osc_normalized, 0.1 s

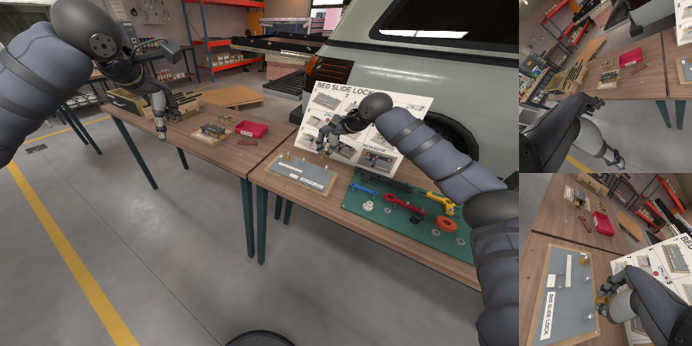R 645 -271 95, 0 0 -100, 94 34 0, 9, tips 15 33 124, 24 54 125, 6 58 126, -10 42 56, -22 41 51. L 574 203 248, 0 0 -100, -100 0 0, 96, tips 15 12 123, 21 -106 124, 4 -106 125, -13 -107 122, -28 -104 102. Base. Camera 135 -5 452, 75 -5 -66, -6 -100 0

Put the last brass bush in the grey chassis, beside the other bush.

[0.059, 0.090, -0.013, 0.001, 0.003, -0.010, 1.00, -0.001, 0.008, -0.003, 0.000, 0.000, 0.000, 0.000, 0.000, 0.000, -0.006, 0.005, -0.005, 0.000, 0.000, 0.000, 0.000, 0.000, 0.000, 0.000, 0.000, 0.000, -1.00, 0.000, 0.000, 0.000, 0.000, 0.000, 0.000, 0.000, 0.000, 0.000, 0.000, 0.000, 0.000, 0.000, 0.000, 0.000, 0.000, 0.000, 0.000]
